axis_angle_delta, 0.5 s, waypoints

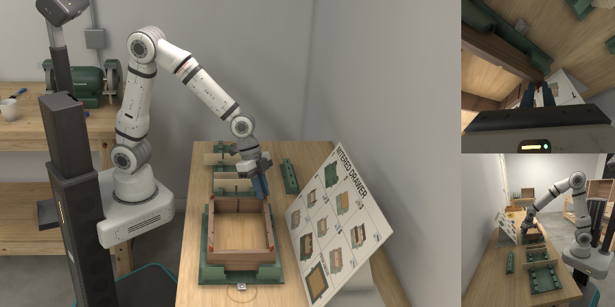R 283 -435 943, 5 -40 -91, 99 14 0, 16. Camera -509 -1266 1717, 55 68 -48, 78 -62 1

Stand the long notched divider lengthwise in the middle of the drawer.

position: 0.8 2.2 3.3; rotation: -0.12 0.96 -0.27 0.2; gripper: 1.9
